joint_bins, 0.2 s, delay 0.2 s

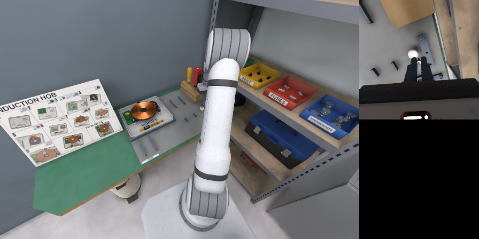R joints 33 33 94 0 52 -25, 536 -306 82, -1 0 -100, -13 -99 0, 8. Torso joints 419. Base. Camera -5 118 648, 60 -27 -75, -41 -91 0

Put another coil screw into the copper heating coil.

111 127 128 128 128 139 0 128 128 128 128
